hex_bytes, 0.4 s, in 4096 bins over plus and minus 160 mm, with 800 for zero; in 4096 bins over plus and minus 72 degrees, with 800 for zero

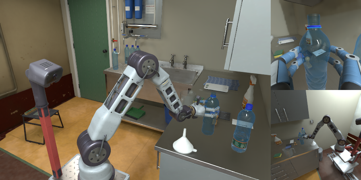R 454 542 1000, 89 10 44, 44 0 -90, 75, tips 18 -47 147, 18 44 146, -18 42 147, -18 -44 147. Base. Camera 1638, 0 39 92, 100 1 0

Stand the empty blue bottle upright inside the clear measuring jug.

8268007FC80080080090A80085A7F380078E7E78007927E88008777E8800800800
